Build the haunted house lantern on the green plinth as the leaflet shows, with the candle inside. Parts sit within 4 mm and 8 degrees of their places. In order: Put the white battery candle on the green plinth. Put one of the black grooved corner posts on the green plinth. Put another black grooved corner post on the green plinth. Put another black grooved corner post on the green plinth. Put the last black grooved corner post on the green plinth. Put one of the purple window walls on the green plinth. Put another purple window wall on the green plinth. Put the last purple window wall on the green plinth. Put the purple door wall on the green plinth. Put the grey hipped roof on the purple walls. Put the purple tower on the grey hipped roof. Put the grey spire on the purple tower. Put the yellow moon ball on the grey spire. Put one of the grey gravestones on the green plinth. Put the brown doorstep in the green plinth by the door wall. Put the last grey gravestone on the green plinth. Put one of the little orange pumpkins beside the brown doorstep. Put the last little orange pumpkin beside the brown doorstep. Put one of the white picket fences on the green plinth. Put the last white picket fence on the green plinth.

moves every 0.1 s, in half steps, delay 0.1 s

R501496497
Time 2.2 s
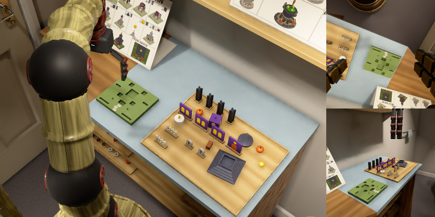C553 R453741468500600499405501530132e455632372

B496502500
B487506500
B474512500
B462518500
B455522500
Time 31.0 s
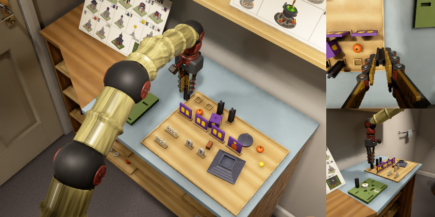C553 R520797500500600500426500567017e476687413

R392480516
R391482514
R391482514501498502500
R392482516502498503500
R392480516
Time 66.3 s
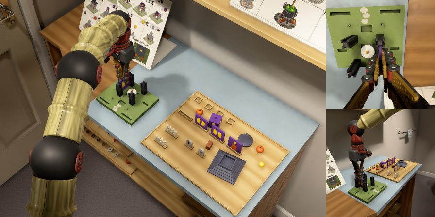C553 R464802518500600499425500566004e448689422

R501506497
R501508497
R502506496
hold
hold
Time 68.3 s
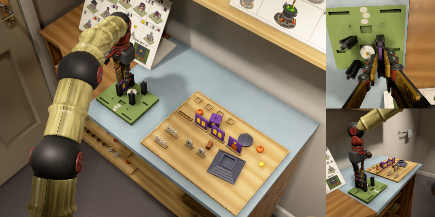C553 R464802518500600499425500566014e448690423

R530460476500482500504
R554476466500470500500
R571486455500458500500
R585494447500450500500
R591496442502444499500
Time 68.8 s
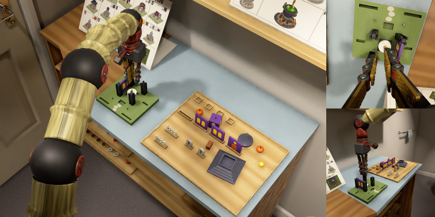C553 R476795510499600500411500545017e453682417

R595498438500442500500
R596498439499442498500
R596498439499442498500
R595500438501440497500
R596496439501440497500
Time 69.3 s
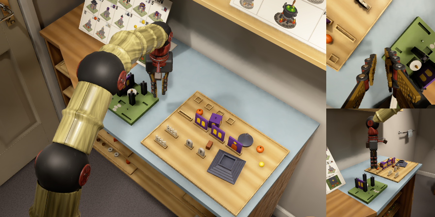C553 R500796495499600500400499495018e464676409

R595498438499442498500
R596498439499442498500
R595500440499442498500
R585500444501446497500
R573502451501454497500
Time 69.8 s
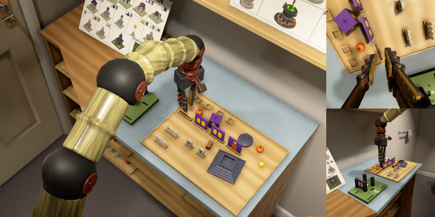C553 R524796480499600500416499446018e476674401

R555504463499466498500
R538506474499476498500
R521508484499484498500
R511510491
R502504496502496499500
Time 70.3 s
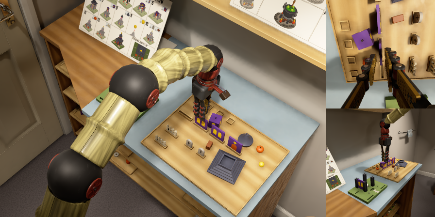C553 R536798472500600500432500427018e483675397

hold
hold
hold
hold
hold
hold
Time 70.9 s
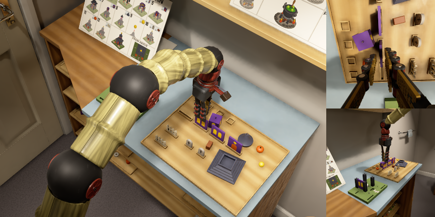C553 R536799472500600501433500426018e483675397

R493496500
hold
hold
hold
R499506498497500499500
R497514499
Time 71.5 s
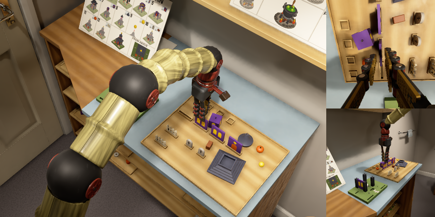C553 R535799472500600501433500426018e483675397

R497524499498500501500
R497524499
R498522497
R498514497500500500482
R498506497
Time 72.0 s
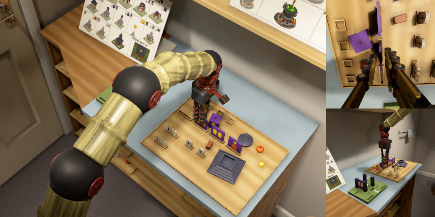C553 R535805472499600499433499426018e484679400

R496502498
R497498499
hold
hold
hold
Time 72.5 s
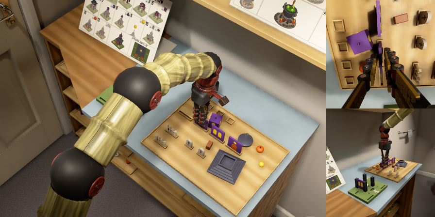C553 R535806472499600499433499426011e484680400

hold
hold
hold
R497482499
R493466500502504499500
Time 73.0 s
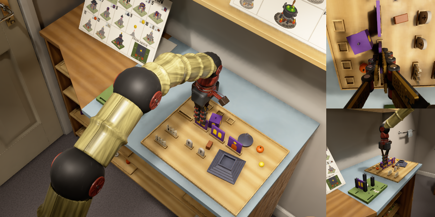C553 R535807472499600499433499426004e484680400

R479458508502514499500
R461464517500526500500
R441470530498540501500
R428472540500552500500
R417472545500560500500
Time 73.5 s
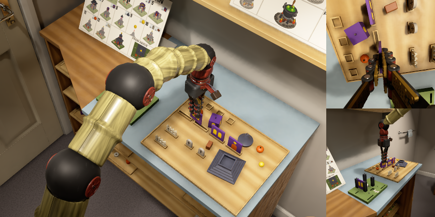C553 R529799476499600499421499439004e479675400

R413472545501562502500
R413472545501564502500
R413472545501564502500
R413474545501564502500
R415474544501564502500
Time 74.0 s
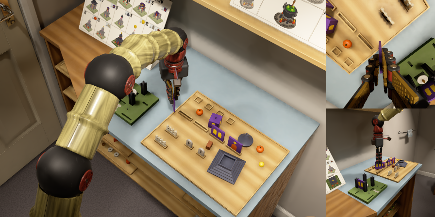C553 R507793489500600500401500490004e468673404

R415474544501564502500
R416474546501564502500
R421476543501560502500
R431482536501554502500
R446488527501542502500
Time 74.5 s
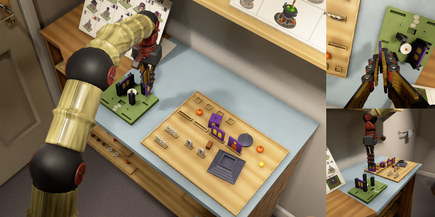C553 R486787501500600500411500545004e457673409

R462494519501530502500
R478502509501518502500
R489506505501510502500
hold
R499498498501502502500
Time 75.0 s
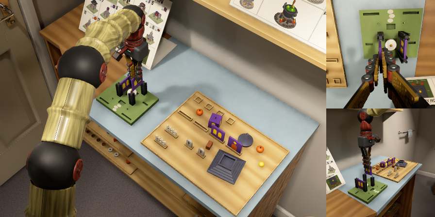C553 R476787507500600500424500565004e453675412

R501496497
hold
hold
hold
R504496495
hold
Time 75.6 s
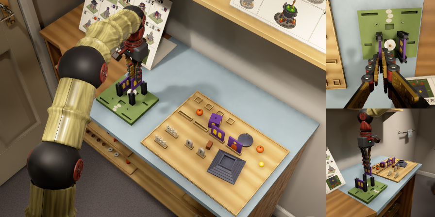C553 R476787507499600500425499566004e453675412

R504496495
hold
hold
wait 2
R501502497
R501506497
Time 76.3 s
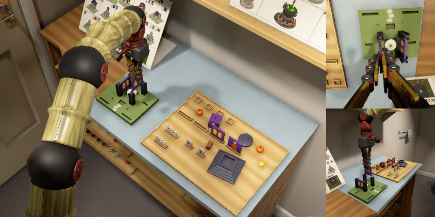C553 R477787506499600500425499566004e453675412

R501510497
R501508497
R501508497
R501506497
R502508496
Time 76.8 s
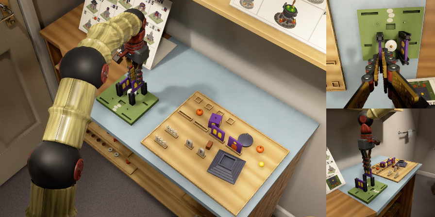C553 R477791507499600500425499566004e454676413

R502508496
R502508496
R501508497
R501510497
R501510497
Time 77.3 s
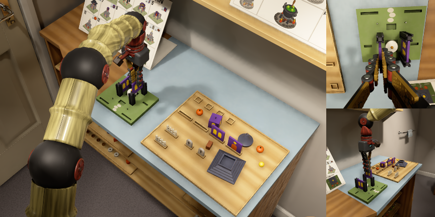C553 R477794506499600500425499566004e454677413

R501508497
R501506497
R501508497
R502508496
R502508496
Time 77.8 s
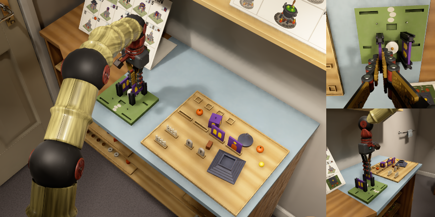C553 R477797507499600500425499566004e454679414

R501508497
R501508497
R501508497
R501506497
R501508497
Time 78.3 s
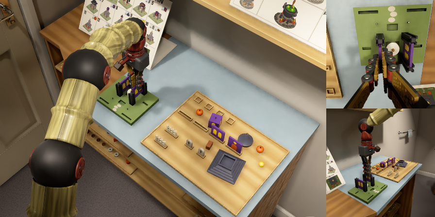C553 R477800507499600500425499566004e454680415

R501508497
R502508496
R502508496
R502508496
R501508497
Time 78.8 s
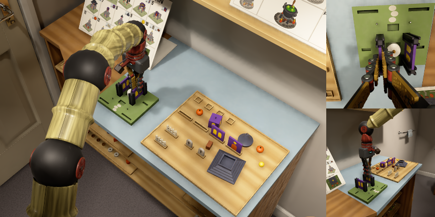C553 R477803506499600500425499566004e454682416

R501506497
hold
R501498497500498500500
hold
hold
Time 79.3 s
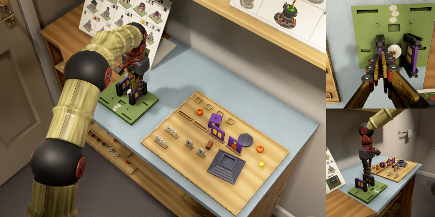C553 R477805506499600500424499565004e455683416

hold
R501496497500500500510
R501496497500500500508
hold
hold
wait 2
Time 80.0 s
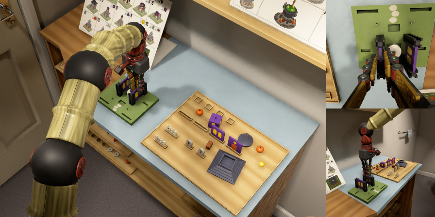C553 R477805506499600500424500565014e454683417

hold
hold
R502474496
R504454495500502500500
R515446490500510500500
R530462476500518500504
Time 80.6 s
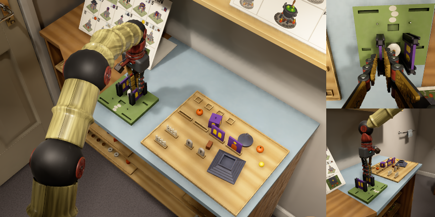C553 R477800507499600500425500566014e454681415

R554476466500532500500
R574486453498544501500
R588494445498552501500
R594496439500558500500
R596500435500560500500
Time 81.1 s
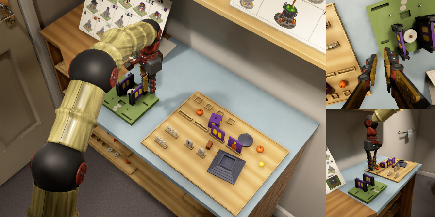C553 R489795499499600500444500583014e461675409

R597498436500560500500
R597498436499560498500
R595496438499560498500
R595498438500558500500
R595498438500558500500
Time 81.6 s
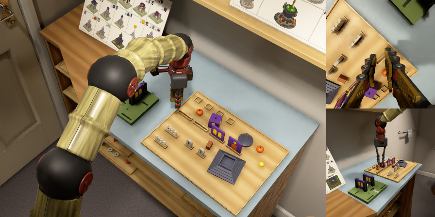C553 R515795481500600500500500600018e472672401

R595498438499560498500
R594500439499560498500
R585500444499554498500
R575502450500548500500
R556504462499536498500
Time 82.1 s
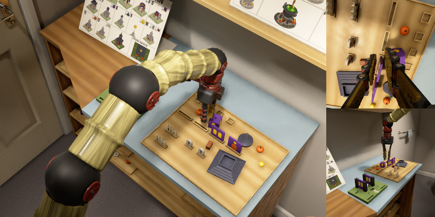C553 R540796465499600500550500587018e484672393

R538506471499526498500
R520508483499516498500
R509508492
R502504496
hold
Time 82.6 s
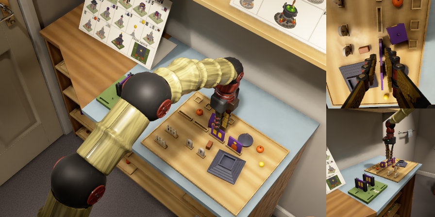C553 R550799459500600500567500574018e489674391

hold
hold
R497496499500502500500
R497498499
R497506499
R497514499
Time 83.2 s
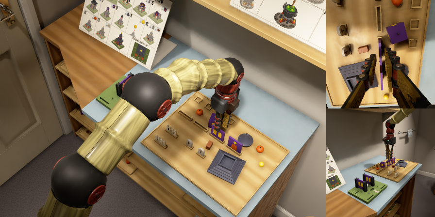C553 R550799459500600500568500573018e490675391

R497522499498500501500
R497524499
R497522499
R497516499502500499482
R496508498
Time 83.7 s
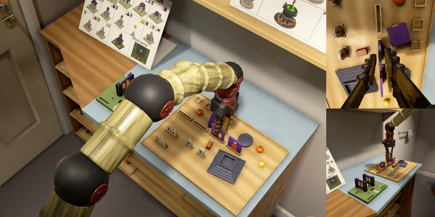C553 R550805459499600499568501573018e491678393

R498502497
hold
hold
hold
hold
